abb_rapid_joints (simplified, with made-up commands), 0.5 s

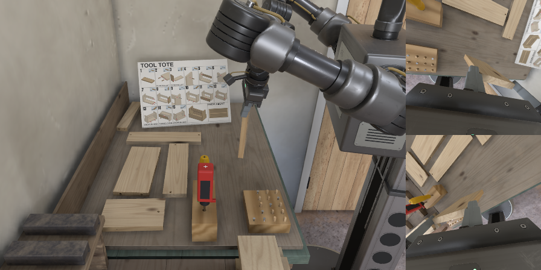R joints 121 26 -105 139 -61 2 38, 403 -110 286, 21 22 -95, -20 -94 -26, 0. L joints 114 13 -94 131 -70 2 44, 403 35 285, 21 -22 -95, 20 -94 26, 0. Torso joints 765. Base. Camera 344 958 741, 18 -84 -51, -98 -21 1
T_ROB_R: MoveAbsJ [121.3,25.7,-104.5,139.0,-61.3,1.8,37.7], v10, fine, tool0;
T_ROB_R: g_MoveTo 0.0;
T_ROB_L: MoveAbsJ [114.1,13.0,-93.9,131.2,-70.3,1.9,44.1], v10, fine, tool0;
T_ROB_L: g_MoveTo 0.0;
Set_torso [765.3];
Set_base [0.0,0.0,0.0];

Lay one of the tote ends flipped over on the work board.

T_ROB_R: MoveAbsJ [120.7,26.5,-104.7,138.2,-61.0,1.7,36.3], v200, fine, tool0;
T_ROB_R: g_MoveTo 1.2;
T_ROB_L: MoveAbsJ [113.6,12.8,-94.0,129.9,-70.0,1.7,43.0], v200, fine, tool0;
Set_base [-79.5,-4.9,6.7];
